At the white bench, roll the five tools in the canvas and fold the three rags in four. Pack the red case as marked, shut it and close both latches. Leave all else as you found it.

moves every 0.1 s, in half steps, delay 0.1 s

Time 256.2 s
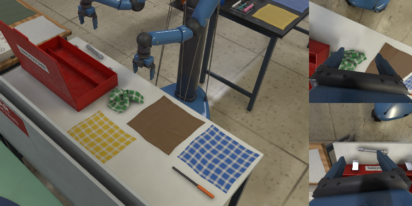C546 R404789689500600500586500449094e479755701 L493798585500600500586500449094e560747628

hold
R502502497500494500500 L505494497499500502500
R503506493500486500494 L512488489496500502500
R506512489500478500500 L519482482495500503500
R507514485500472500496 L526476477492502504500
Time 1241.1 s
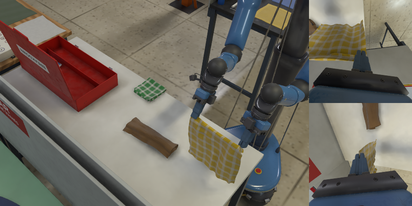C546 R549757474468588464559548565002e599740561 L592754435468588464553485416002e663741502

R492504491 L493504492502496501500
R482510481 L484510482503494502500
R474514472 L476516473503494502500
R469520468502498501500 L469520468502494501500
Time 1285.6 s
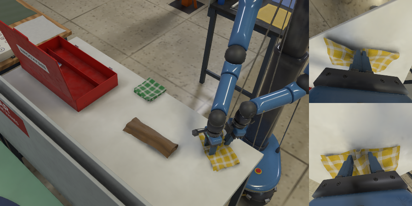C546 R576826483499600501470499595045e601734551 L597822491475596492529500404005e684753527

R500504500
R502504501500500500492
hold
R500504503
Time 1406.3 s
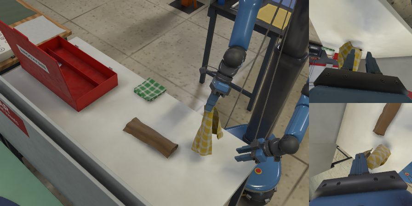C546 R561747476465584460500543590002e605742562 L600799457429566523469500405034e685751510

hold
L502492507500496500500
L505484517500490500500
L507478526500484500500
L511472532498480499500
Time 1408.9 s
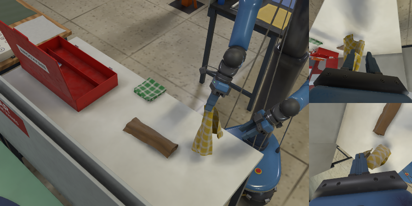C546 R561747476465584460500543590002e605742562 L604783474430571495503496400034e700755533

L487490497487528487500
L487490497486526486500
L487490497486526486500
L488490498487526487500
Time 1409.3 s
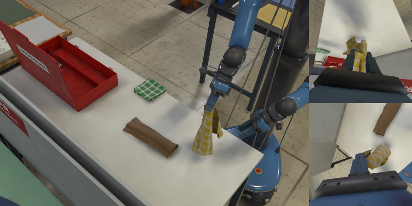C546 R561747476465584460500543590002e605742562 L601781473437577502482487402034e694755527

L488490498486526489500
L487490497484526488500
L487490497486526486500
L488490496487526487500
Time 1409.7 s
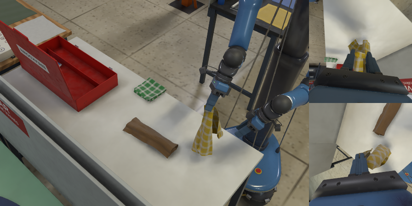C546 R561747476465584460500543590002e605742562 L599779473445583505461479410034e687753522

L488490496487526487500
L488490498487526487500
L488490498485528490500
L487492497485528493500
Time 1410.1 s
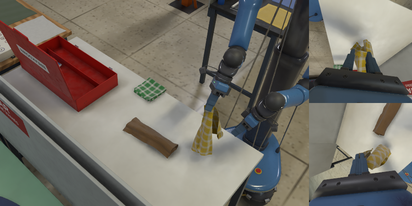C546 R561747476465584460500543590002e605742562 L596776472455589506442476422034e680751517

L486494499487528497500
L484496500488528503500
L486498499486528504500
L484496498486528504500
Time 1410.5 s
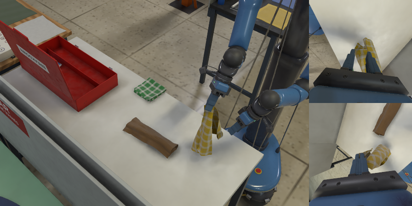C546 R561747476465584460500543590002e605742562 L593775472458591506426470440034e676750514

L483496499486530504500
L484496500486530504500
L484496500486528502500
L484496500488528503500
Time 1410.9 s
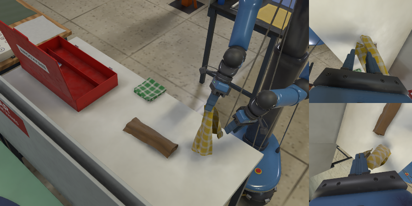C546 R561747476465584460500543590002e605742562 L589775471457590506416462462034e674749513

L484496500488528503500
L487498500488524503500
L490498500490520503500
L493498499493516502500
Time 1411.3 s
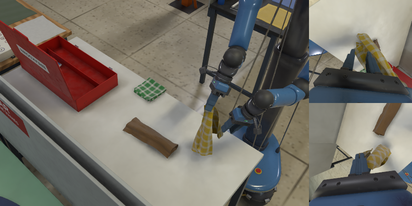C546 R561747476465584460500543590002e605742562 L585774471456590506411458485034e672748512

L496498502496508502500
hold
hold
hold
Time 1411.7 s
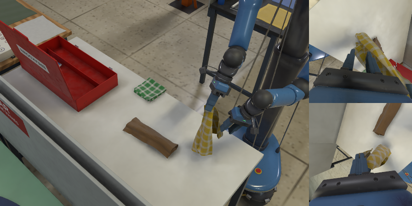C546 R561747476465584460500543590002e605742562 L584774471456590506410456493034e671748512

R504500495498506499500 L515498494501492498500
R507500491495510496500 L530498488501484498500
R512498489494512495500 L544498484501478498500
R514498486493516492500 L555498482501474496503
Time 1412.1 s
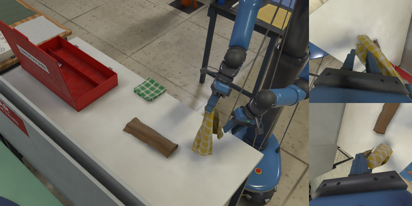C546 R562747475464584460505545589002e605742561 L589774469456590503411457485034e673749513

R515498484493518492500 L556496481501472496500
R515498484492516494500 L556498481501472496504
R515500481492516494500 L555500480501474496500
R517500478493514492500 L552502477501476496500
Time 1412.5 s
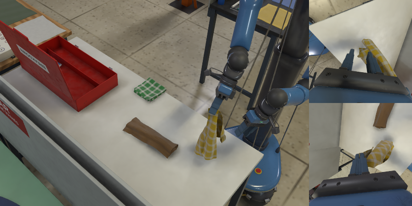C546 R566747471464584460519549585002e606741559 L601773465459591495415460466038e680751516

R522502472493512492500 L550506473502480497500
R527504466491508493500 L549510470502484497500
R530504465491508493500 L551512469500484497500
R530504465492508491500 L549512467500484497500
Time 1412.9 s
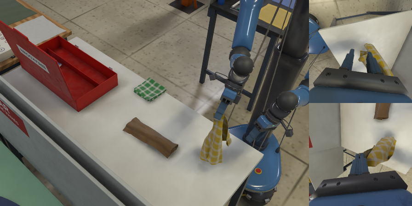C546 R571748464465584458529552580002e608739556 L613775459462592490420462453038e685752518

R530504465493508492500 L548512469502484497500
R527502466492508494500 L547512471502484497500
R526502467492506494500 L545510472501484498500
R524504470492506494500 L541510474500486497500
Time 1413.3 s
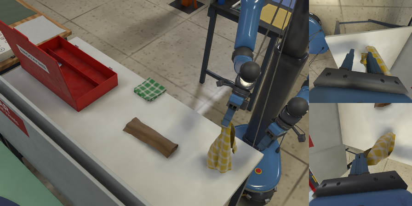C546 R577749457467583455537555575002e610737553 L623778452465593487426464443038e688753518

R522502476494506495500 L535508479500488497500
R517500482495504496500 L525506484501492498500
L513502493500496500500
R501500498 L504500498
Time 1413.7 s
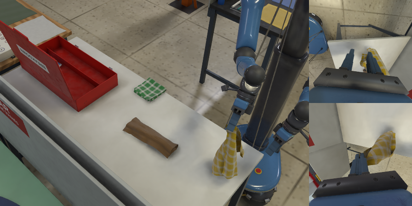C546 R581749452468583453542556571002e611736550 L630779448468593485430466437038e690753519

hold
hold
hold
hold
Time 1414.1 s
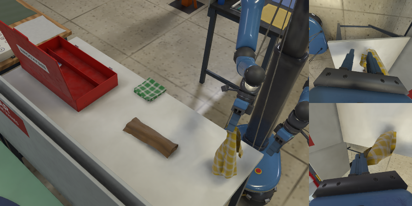C546 R581749452468583453542556571002e611735550 L630779448468593484431465437038e690753519

hold
hold
hold
hold
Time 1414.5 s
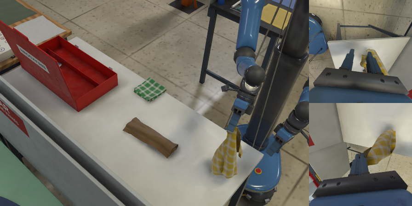C546 R581749452468583453542556571002e611735550 L630779448467593484431465437038e690753519

hold
hold
hold
R501512508501502496500 L497502500501500498500
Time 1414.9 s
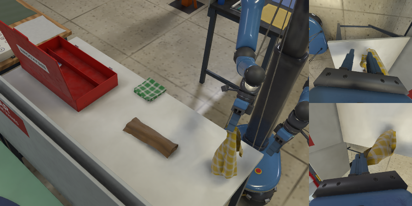C546 R581749452468583453542556571002e611735550 L630779448467593484431465437038e690753519

R501526518502504494500 L495504503502500497500
R499540527503506493500 L492506504502500497500
R501546531505508491500 L492506504502500497500
R502550532505508491500 L492506504504500495500
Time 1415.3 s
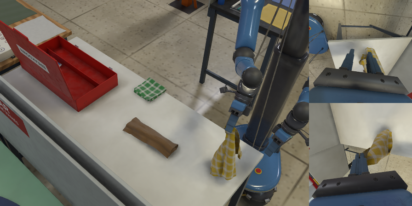C546 R581756456471585456547553571002e611738553 L629780448469594486430468437038e689753518

R501548534505508491500 L492508504504500495500
R498544537505506491500 L489508504502502497500
R498540542505504491500 L486510504502504497500
R495538545503504493500 L485510506502504497500
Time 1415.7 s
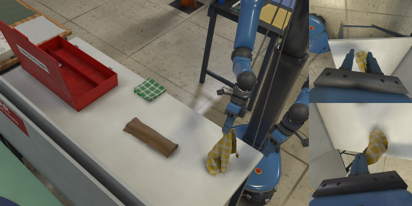C546 R581767464475588461554547570002e611742560 L627782449472595489428471437038e688753517

R495538545503504493500 L487510507502504497500
R497538546505502494500 L487508507502504497500
R497538546504502495500 L485508506502504497500
R495538545502504494500 L486510504502504497500
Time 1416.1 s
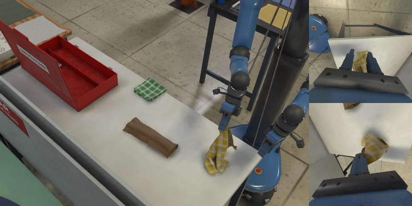C546 R580775474478591464558542570002e611746568 L623785450474596491426475438038e686752515

R496538543503504493500 L488510506502504497500
R495538545503504493500 L487510507502504497500
R495538545503504493500 L485510506502504497500
R495538545505502494500 L486510504502504497500
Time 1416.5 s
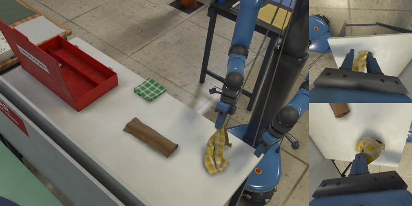C546 R579784484482592466562537569002e612750577 L620787451477597494423478440038e684752514

R495538545504502495500 L488508506502504497500
R496538543502502494500 L484510508502504497500
R496538543502502494500 L480510509501506496500
R495538545 L477510510501508496500
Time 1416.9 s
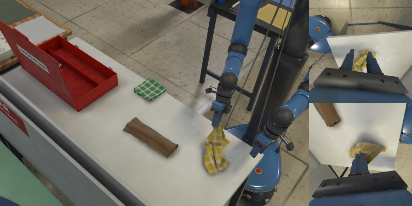C546 R578793494486594469565533569002e613752585 L617790453479598497420481442038e681751513

R495538545502500497500 L474510510501508496500
R496536543 L474512513501508496500
R496536543501500496500 L474510513500508497500
R495538545 L474510510500508497500
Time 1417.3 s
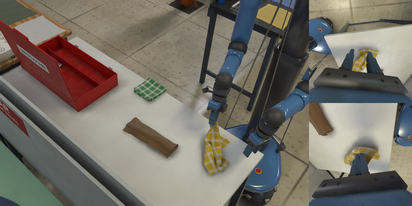C546 R577801503488595470565530569002e615754593 L611792455482598498416484448038e678750511

R495538545500500497500 L474510510499508494500
R495538542501500496500 L474510510499508494500
R495538542502500497500 L473510512501510496500
R496538543502500497500 L474512510501510496500
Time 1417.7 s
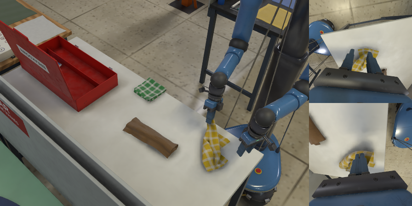C546 R576810513491595470566528570002e618755601 L605795458486599499413488453038e673748510

R496536543 L473512512499508494500
R495532542501498496500 L472512516498510493500
R494528539 L471512518497514495500
R498522532500500497500 L473512517495514496500
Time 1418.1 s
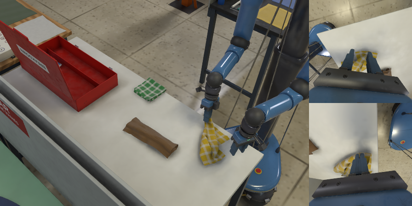C546 R575818522494595471566525570002e621755607 L599798460491600500408491461038e668746509

R498516524498500496500 L477508513495512496500
R500508513500500497500 L487504507
hold
hold
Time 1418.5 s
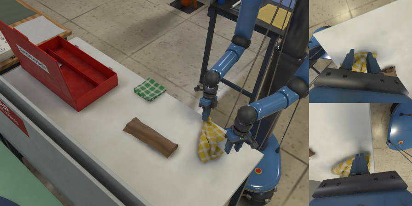C546 R575821527496595470567525570002e623755609 L595799463493600498406493467038e665745509

R500498500
hold
L500498503
L493498512502498501500
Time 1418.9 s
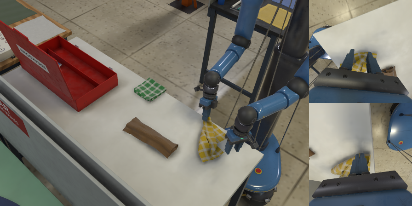C546 R575820527496595470567525570002e622755609 L595799463493600498406492467038e665745509

L486496524503494502500
L480492538506492505500
L477492545508490506500
L475492547509488505500
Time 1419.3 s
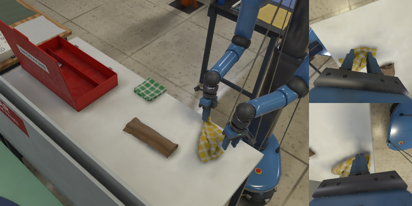C546 R575821527496595471567525570002e623755609 L591798469490600501408491462038e665745511

L473490547509488505500
R500500500 L473490547506488505500
L474492546506490505500
L478494537506492505500
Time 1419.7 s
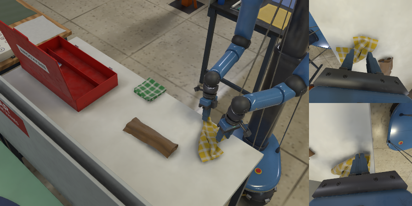C546 R575821527496595471567525570002e622755609 L585796480486599505412490453038e664745514

L484494526505494504500
L493496512503496502500
hold
L500500500
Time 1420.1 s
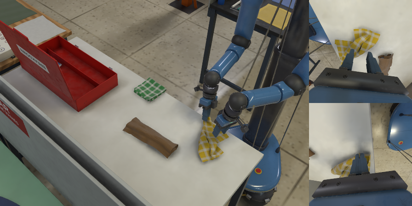C546 R575821527496595470567525570002e622755609 L583795484484598507414490450038e663746515

hold
L501502498
L505510494500496497500
L509520489498494493500
L512530482496490492500
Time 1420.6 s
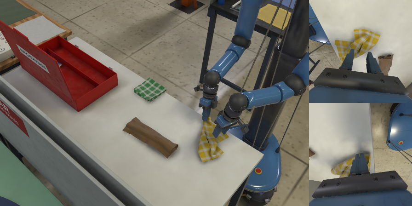C546 R575821527496595470567525570002e622755609 L583797484484599507415490448038e663745515

L514538476496488489496
L517542475494488488500
L516540477496488489500
L512542482496490492500
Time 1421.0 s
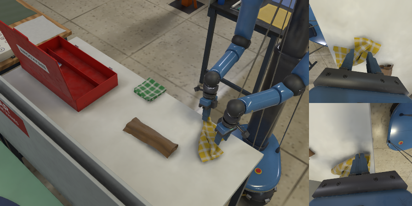C546 R575821527496595470567525570002e622755609 L586805479492600503419495442038e662744514

L508542486496494492500
L505542491498498493500
L502538494498500496500
L502532494500500497500
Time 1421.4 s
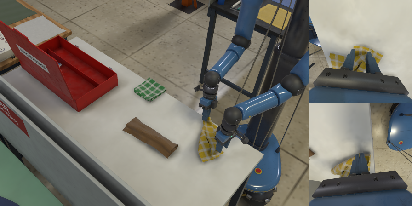C546 R575821527496595470567525570002e622755609 L588814476498600501422499438034e659742512

L502524497500500497500
L501512498
hold
hold
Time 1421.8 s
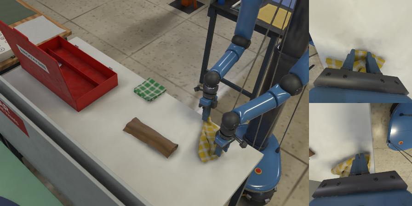C546 R575821527496595470567525570002e622755609 L588820475500600500422501438034e657741511

L500504503500498500500
L500510503500496500496
L499514502499496502500
L499516502499494502500
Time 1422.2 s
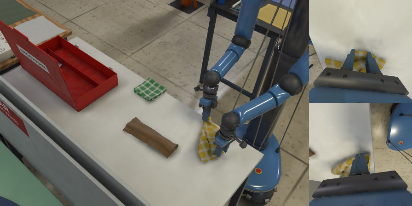C546 R575821527496595470567525570002e622755609 L588821475500600500423500436034e656741511

L502518501
L502516501
L502512501500498500500
L499508502
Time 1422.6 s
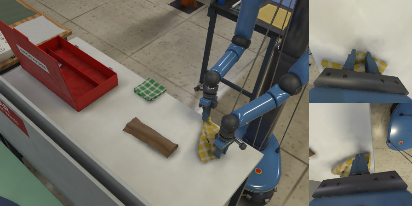C546 R575821527496595470567525570002e622755609 L588825475500600500424500435030e656740510

L499506502
L500502500
hold
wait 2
L500502500
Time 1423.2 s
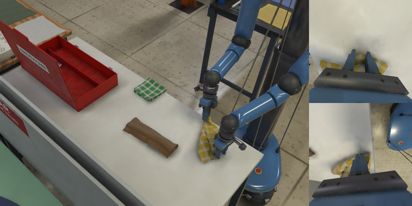C546 R575821527496595470567525570002e622755609 L588826475500600500425500434030e655740510

L500506500
hold
L502506501500500500494
hold
L502508501
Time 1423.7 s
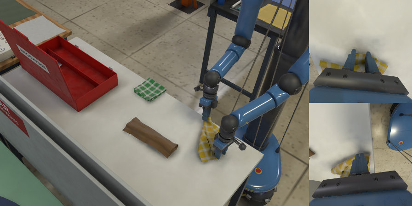C546 R575820527496595470567525570002e622755609 L588826475499600500425499434030e655740510

hold
L503508500
hold
L502508501498500499497
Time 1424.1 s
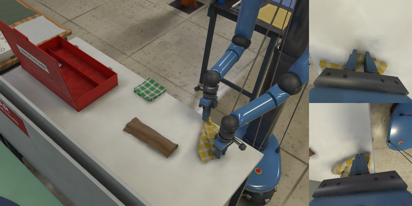C546 R575821527496595470567525570002e622755609 L588826475499600500425499434025e655740510

hold
L503510500500500500495
hold
L503508500501500498496
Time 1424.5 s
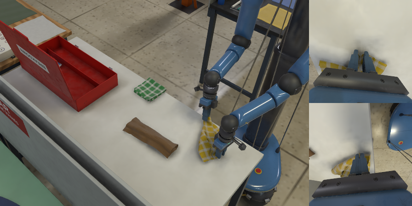C546 R575820527496595470567525570002e622755609 L588826475499600499425499434018e655740510

hold
L503508500498500499496
hold
L503508502501500498497
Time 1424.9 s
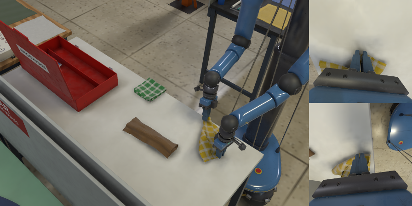C546 R575821527496595470567525570002e622755609 L588826475499600499425499434011e655740510

L503508502501500498500
L503508500498500499497
hold
hold
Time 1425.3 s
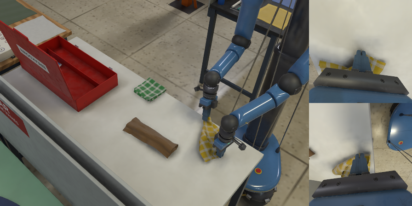C546 R575820527496595470567525570002e622755609 L588826475499600499425499434003e655740510

L503508500501500498500
hold
L502510501
hold
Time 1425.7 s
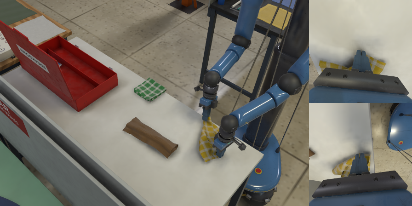C546 R575820527496595470567525570002e622755609 L588826475499600500425499434003e655740510

hold
R497488495500502500500 L507494498499500502500
R494476488502506501500 L509478495496500502500
R495464481502508501500 L509458489495498503500
R493456477500510503500 L510444488493498505500
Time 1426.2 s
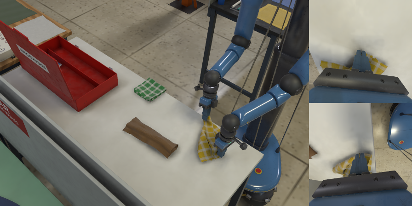C546 R574818526495596471568525569002e622755609 L589824475498600498425498434003e658742511

R495452478500510503500 L513440487492498507500
R493452477500510503500 L513442487492498507500
R487452472499514502500 L508446483492498507500
R485454468496520499500 L505450478491496508500
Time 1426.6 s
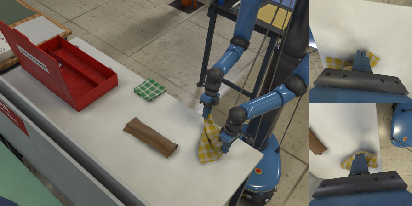C546 R573808520490595472572526564002e620755605 L591811472494600493426490433003e665746514

R482452465494522498500 L504452475493496509500
R482454465493520499500 L504450475493496509500
R483452463493520499500 L503450477490496510500
R485450465493522499500 L503450477490494510500
